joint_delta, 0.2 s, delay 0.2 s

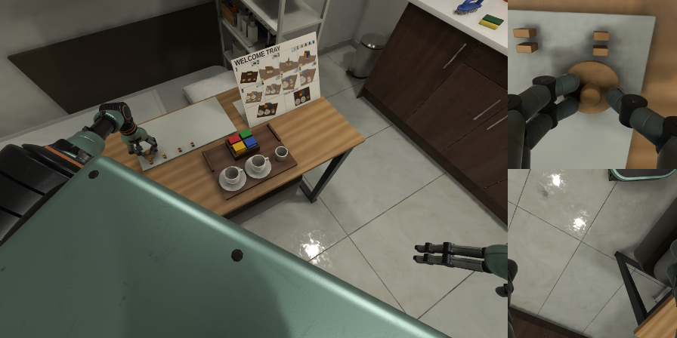R joints -8 91 143 84 -84 -37, 315 -325 340, 0 0 -100, 0 100 0, 126, tips 0 -75 146, 12 74 147, -12 74 147. L joints 5 50 47 56 -68 -69, 342 665 38, 0 0 -100, -82 57 0, 22, tips 0 20 145, 12 -19 146, -12 -19 146. Torso joints 859. Base. Camera 111 30 802, 42 22 -88, 46 -89 0

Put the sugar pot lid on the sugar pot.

L500500501498500502496t500497500i500504500m500504500 B500500500
